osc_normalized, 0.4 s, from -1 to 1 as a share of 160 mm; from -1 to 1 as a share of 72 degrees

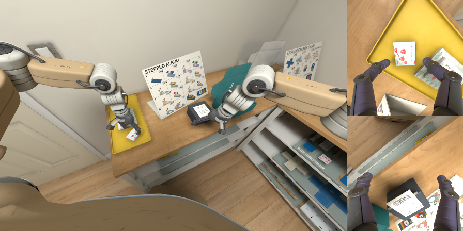R 445 -81 91, 10 24 -97, -2 97 24, 126, tips 0 -75 146, 0 74 147. L 373 300 59, 0 1 -100, 24 97 1, 65, tips 0 44 146, 0 -38 147. Base. Head 12 50. Camera 97 16 573, 62 13 -77, 21 -98 0

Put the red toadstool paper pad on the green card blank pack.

[-0.001, 0.003, 0.001, 0.000, 0.000, 0.000, -1.00, 0.000, 0.000, 0.000, 0.000, 0.000, 0.000, -0.008, 0.005, -0.010, 0.000, 0.000, 0.000, -0.05, 0.000, -0.008, 0.000, 0.000, 0.000, 0.000, 0.000, 0.000, 0.000, 0.000, 0.000]
